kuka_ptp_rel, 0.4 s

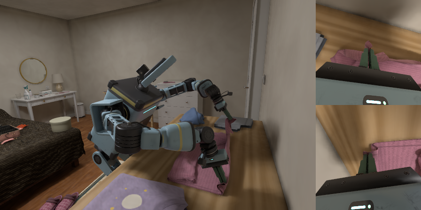R joints 127 45 -101 94 -107 66 -36, 642 -259 844, 41 0 -91, -91 1 -41, 3. L joints 143 44 -105 101 74 -68 62, 641 225 966, 57 0 -82, 0 -100 0, 5. Torso joints 330. Base. Camera 680 -947 1333, -41 88 -24, 91 42 -4

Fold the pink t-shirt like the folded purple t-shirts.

R: PTP_REL {A1 -1.58, A2 5.55, A3 -1.47, A4 12.35, A5 -14.83, A6 -3.31, A7 12.04}
R: GRIP(5.5)
L: PTP_REL {A1 1.18, A2 7.38, A3 -2.02, A4 18.23, A5 -7.06, A6 -2.20, A7 11.92}
L: GRIP(6.7)
